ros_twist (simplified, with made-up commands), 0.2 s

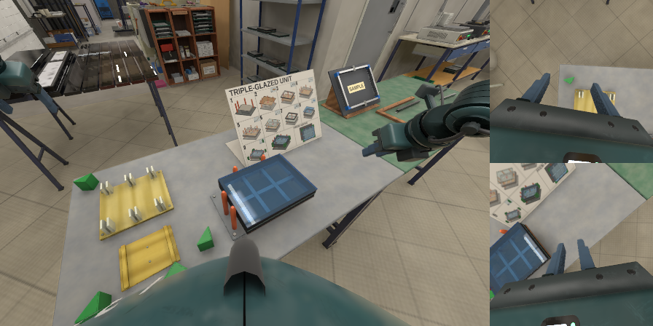R 448 -329 251, 53 1 -85, 0 -100 -1, 24. L 545 567 323, 32 28 -91, 36 -92 -16, 78. Base. Head 0 45. Camera 111 0 548, 71 0 -71, 0 -100 0

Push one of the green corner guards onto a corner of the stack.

right_twist: {linear: {x: 0.000, y: 0.000, z: 0.000}, angular: {x: 0.00, y: 0.00, z: 0.00}}
right_gripper: {position: 0.024}
left_twist: {linear: {x: -0.021, y: 0.030, z: -0.017}, angular: {x: -0.34, y: 0.16, z: 0.59}}
left_gripper: {position: 0.078}
cmd_vel: {linear: {x: 0.000, y: 0.000}, angular: {z: 0.00}}
head: {pan: 0.00, tilt: 0.00}
